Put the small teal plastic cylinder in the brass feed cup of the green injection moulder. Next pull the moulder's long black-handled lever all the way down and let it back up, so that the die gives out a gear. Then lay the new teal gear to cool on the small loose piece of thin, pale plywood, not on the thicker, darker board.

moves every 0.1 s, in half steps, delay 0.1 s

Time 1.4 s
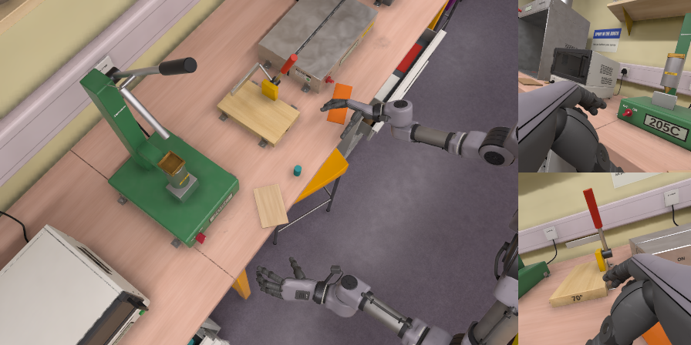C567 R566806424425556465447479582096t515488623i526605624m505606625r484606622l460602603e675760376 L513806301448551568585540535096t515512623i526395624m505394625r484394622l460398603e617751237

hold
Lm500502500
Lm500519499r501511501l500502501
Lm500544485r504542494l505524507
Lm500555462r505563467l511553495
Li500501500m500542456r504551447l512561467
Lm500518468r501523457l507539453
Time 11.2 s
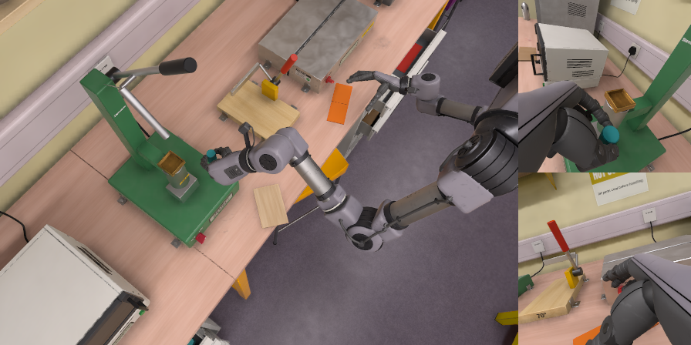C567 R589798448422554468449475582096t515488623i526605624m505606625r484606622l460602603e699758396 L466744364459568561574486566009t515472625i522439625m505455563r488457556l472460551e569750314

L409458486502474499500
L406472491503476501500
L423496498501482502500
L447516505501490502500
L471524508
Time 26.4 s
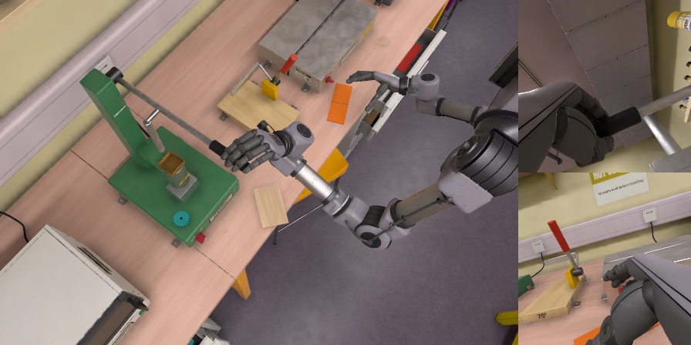C567 R589798447422554468449475582096t515488623i526605624m505606625r484606622l460602603e699758396 L484701340420498439497600502007t515459622i522434626m505440626r488440623l467430609e577754316

L501414510482500478500
L496406514482500477500t503484493i499513496m500507497r500504498l500501500
L491400518479500475500t501494498i500504499m500502499r500501500
L488402521479500475500t500501500i500499500m500499500r500499500l500499500
L482406523479500475500
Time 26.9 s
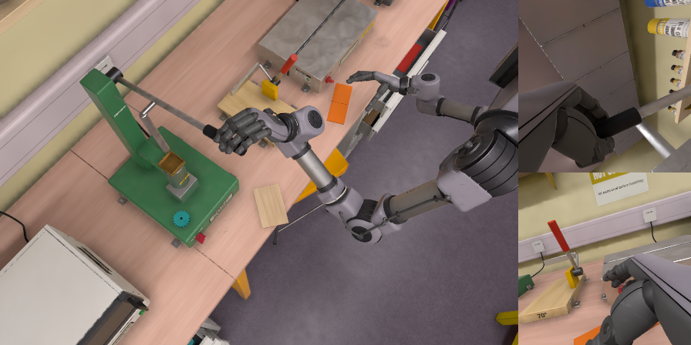C567 R589798447422554468449475582096t515488623i526605624m505606625r484606622l460602603e699758396 L483680341421506439517598487008t515461622i522435626m505441626r488441622l467431609e569751321

L477406527479500475500i500500499m500500499r500499500l500498500
L472406530479500475500t500501500i500501500m500500499l500498500
L468412532482500477500t500503500i500499500m500498499r500498499l499496500
L467418534482502477500t500509501i500496500m500492499r499493499l499494500
L467426534482502479500t500513502i501492499m500487499r499485499l498492500
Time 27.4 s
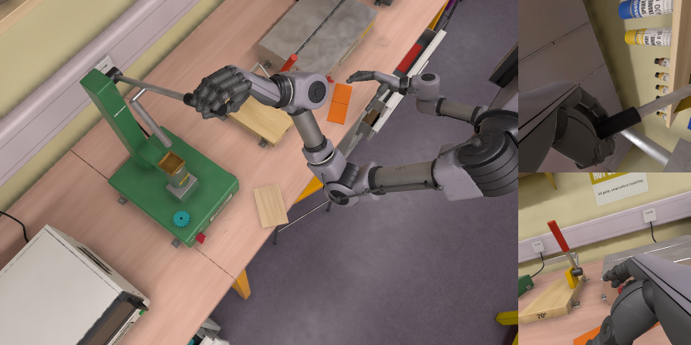C567 R589798448422554468449475582096t515488623i526605624m505606625r484606622l460602603e699758396 L476655347424513437539588471014t515463622i522431626m505437626r488438623l467428609e554738343

L470438531484502482500t500515502i501490499m500486498r499488498l499493500
L475450527487500485500t500515501i501488498m500486498r499486497l498491500
L487464523491500491500t500512500i501490498m500487497r499492499l497487498
L497472524494502494500i501493498m500490498r499494500l498492499
L516480530496502495500i500501501m500500501r500500501l500498500
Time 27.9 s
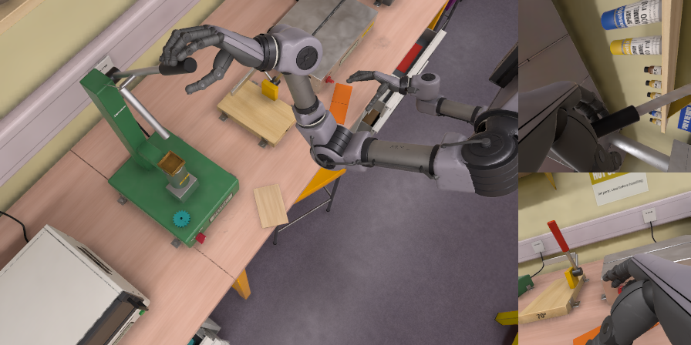C567 R589798448422554468449475582096t515488623i526605624m505606625r484606622l460602603e699758396 L469641354426517435552576461052t515483624i524415624m505417624r486419620l464413609e547721359

L533484535i499506501m500505502l501504501
L544492536m500506502
L542496530501500502500m500504501l501503501
L525498519l501502500
L508498506l501503500
